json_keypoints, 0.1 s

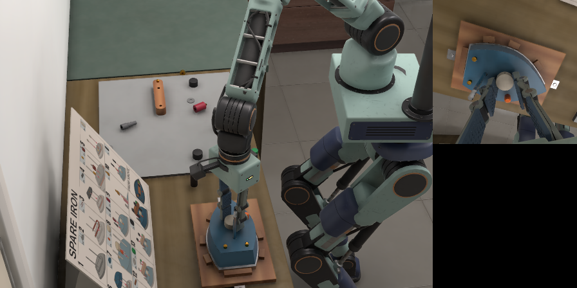R 371 398 870, 1 0 -100, 63 -78 0, 30. Base. Camera 419 1419 1988, -1 -75 -66, -100 1 1
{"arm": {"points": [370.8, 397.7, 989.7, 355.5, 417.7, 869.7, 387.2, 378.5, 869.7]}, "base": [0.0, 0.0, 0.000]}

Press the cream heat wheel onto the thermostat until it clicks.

{"arm": {"points": [371.1, 398.7, 977.1, 359.0, 413.1, 857.0, 383.5, 382.9, 857.2]}}
